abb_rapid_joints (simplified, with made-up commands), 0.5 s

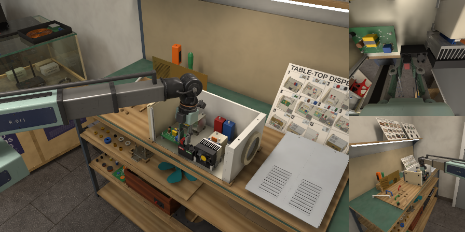R joints 34 89 140 141 -6 -97 -34, 628 -412 91, -17 -1 -99, 0 -100 1, 22. Torso joints 701. Base. Camera -32 -926 829, 61 52 -60, 63 -77 -2
MoveAbsJ [33.7,88.8,140.2,141.3,-5.8,-96.9,-33.7], v10, fine, tool0;
g_MoveTo 21.9;
Set_torso [701.1];
Set_base [0.0,0.0,0.0];

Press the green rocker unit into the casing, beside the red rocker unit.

MoveAbsJ [33.9,92.6,140.4,141.5,-4.9,-100.8,-31.5], v40, fine, tool0;
Set_base [-0.2,0.0,0.0];
